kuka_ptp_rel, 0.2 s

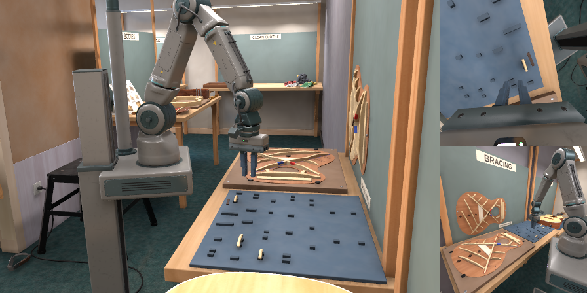R joints 22 18 -19 132 13 32 -106, 343 -221 104, 0 2 -100, -83 56 1, 18. Torso joints 564. Base. Camera 134 -1399 482, 10 97 -24, 99 -11 -3

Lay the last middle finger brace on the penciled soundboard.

PTP_REL {A1 6.56, A2 2.61, A3 -0.21, A4 -4.22, A5 0.89, A6 2.03, A7 -9.51}
